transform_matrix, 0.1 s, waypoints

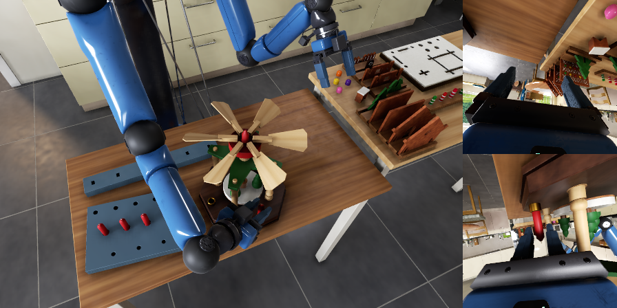R 617 -201 808, 1 91 -42, -100 1 0, 28. L 554 237 931, 60 -18 -78, 28 96 0, 94. Base. Camera 806 -520 1512, -41 45 -79, 75 66 -1
right matrix: -0.007 -1.000 0.006 0.617 -0.422 0.008 0.907 -0.201 -0.907 0.004 -0.422 0.808; gripper: 0.028
left matrix: -0.747 0.276 0.604 0.554 0.213 0.961 -0.176 0.237 -0.630 -0.003 -0.777 0.931; gripper: 0.094
base: 0.000 0.000 0.000

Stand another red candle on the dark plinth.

right matrix: -0.009 -1.000 0.011 0.616 -0.418 0.014 0.909 -0.234 -0.909 0.003 -0.418 0.830; gripper: 0.038
left matrix: -0.747 0.276 0.604 0.555 0.213 0.961 -0.176 0.236 -0.629 -0.003 -0.777 0.932
base: 0.000 -0.001 0.000
